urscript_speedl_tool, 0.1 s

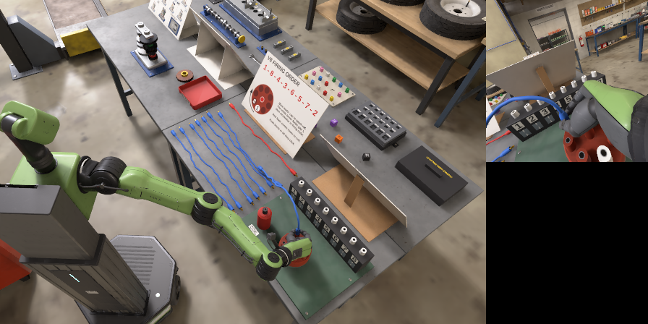R 196 1147 521, 5 60 80, 100 0 -6, 2, tips 16 35 124, 16 60 125, 7 45 63, -10 43 56. Base. Camera 2113, 0 81 58, 100 0 0

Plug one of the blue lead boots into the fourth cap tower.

speedl(in_tool([0.000, 0.000, 0.000, 0.00, 0.00, 0.00]), a=5)
rq_move(255)
set_thumb([0.000, 0.000, 0.000])
set_index([0.000, 0.000, 0.000])
set_middle([0.000, 0.000, 0.000])
set_ring([0.000, 0.000, 0.000])
set_base([0.000, 0.000, 0.00])
